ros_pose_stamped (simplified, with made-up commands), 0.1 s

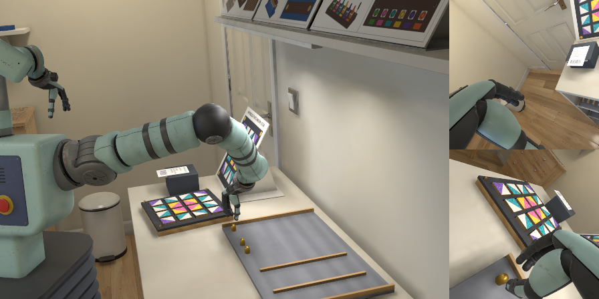R 360 -490 60, -1 0 -100, 68 74 0, 23, tips 12 21 105, 18 57 105, 3 57 105. L 401 54 379, 0 0 -100, -100 0 0, 81, tips 13 10 103, 18 -89 104, 3 -90 105. Base. Camera -1067 -868 717, 92 25 -29, 24 -97 -8
right_pose: {position: {x: 0.3596, y: -0.4902, z: 0.0605}, orientation: {x: -0.364, y: -0.932, z: 0.000, w: 0.003}}
right_gripper: {position: 0.0230}
right_thumb: {thumb_x: 0.0124, thumb_y: 0.0213, thumb_z: 0.1046}
right_index: {index_x: 0.0177, index_y: 0.0570, index_z: 0.1052}
right_middle: {middle_x: 0.0032, middle_y: 0.0569, middle_z: 0.1051}
left_pose: {position: {x: 0.4012, y: 0.0543, z: 0.3790}, orientation: {x: 0.707, y: -0.707, z: -0.003, w: 0.001}}
left_gripper: {position: 0.0806}
left_thumb: {thumb_x: 0.0127, thumb_y: 0.0103, thumb_z: 0.1033}
left_index: {index_x: 0.0178, index_y: -0.0890, index_z: 0.1043}
left_middle: {middle_x: 0.0034, middle_y: -0.0895, middle_z: 0.1052}
base: {forward: 0.0000, left: 0.0000, turn_left: 0.000}

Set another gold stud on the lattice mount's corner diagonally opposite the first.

right_pose: {position: {x: 0.3586, y: -0.4901, z: 0.0419}, orientation: {x: -0.361, y: -0.933, z: 0.002, w: 0.001}}
right_gripper: {position: 0.0232}
right_thumb: {thumb_x: 0.0126, thumb_y: 0.0211, thumb_z: 0.1046}
right_index: {index_x: 0.0177, index_y: 0.0574, index_z: 0.1053}
right_middle: {middle_x: 0.0032, middle_y: 0.0566, middle_z: 0.1050}
left_pose: {position: {x: 0.4016, y: 0.0543, z: 0.3788}, orientation: {x: 0.707, y: -0.707, z: -0.003, w: 0.001}}
base: {forward: -0.0001, left: -0.0001, turn_left: 0.000}
